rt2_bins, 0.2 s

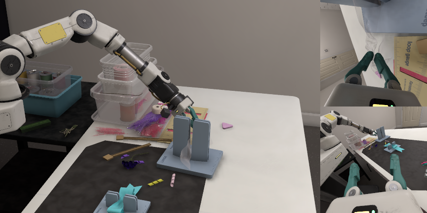R 422 -63 223, -18 98 -11, 98 18 -6, 72. L 291 722 71, 68 36 -64, -67 -5 -74, 1. Camera 1303 -57 749, -76 48 -43, 53 85 0

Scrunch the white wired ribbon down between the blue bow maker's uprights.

0 128 128 128 128 128 128 0 135 119 125 113 120 134 255
